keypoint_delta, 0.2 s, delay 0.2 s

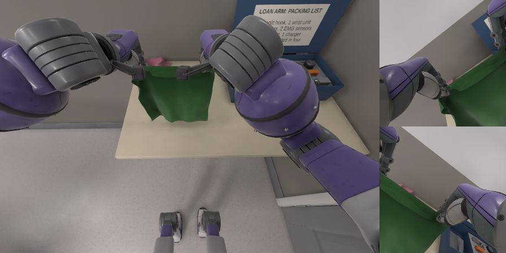R 44 260 343, -3 93 38, -7 -38 92, 0, tips 18 41 125, 22 55 127, 4 48 125, -13 47 122. L -136 259 342, 2 93 38, -6 38 -92, 0, tips 17 -39 125, 21 -54 127, 4 -52 126, -12 -47 122. Base. Head 0 60. Camera 1286, 0 87 50, 100 0 0

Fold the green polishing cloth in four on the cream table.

R500501503501501499501501499t499519493i498485495m501496498r500500500 L499501503501501499501501499t500478491i500515494m500506497r500500500 B503500500
